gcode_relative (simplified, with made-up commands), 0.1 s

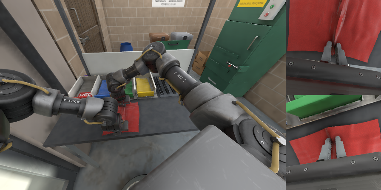R 608 -170 10, 30 -16 -94, -47 -88 0, 13. L 439 -80 10, 31 -16 -94, -47 -88 0, 12. Base. Head -32 43. Camera 120 -43 565, 62 -38 -68, -52 -85 0

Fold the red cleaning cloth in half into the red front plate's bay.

T1 G91 G1 X0.5 Y-0.9 Z0.0 A0.0 B0.0 C0.0 S6.5
T2 G91 G1 X0.0 Y0.1 Z-0.9 A0.0 B0.0 C0.0 S6.0
